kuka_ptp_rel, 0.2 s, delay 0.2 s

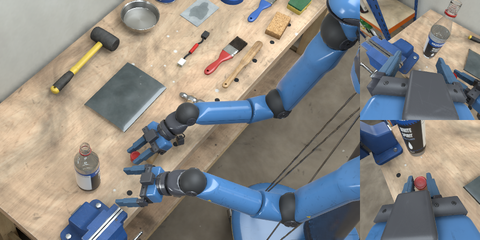R joints -8 12 92 12 -52 -16, 671 -90 942, 75 28 -59, 36 -93 1, 34. L joints -12 20 97 5 -57 -6, 713 69 1047, 83 -25 -51, -29 -96 0, 94. Torso joints 717. Camera 765 841 2655, -13 -52 -84, -99 12 8

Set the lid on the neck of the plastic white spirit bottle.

R: PTP_REL {A1 1.94, A2 5.72, A3 -1.21, A4 6.15, A5 -6.93, A6 -6.61}
R: GRIP(0.4)
L: PTP_REL {A1 -0.02, A2 -0.07, A3 0.17, A4 -0.02, A5 -0.06, A6 0.02}
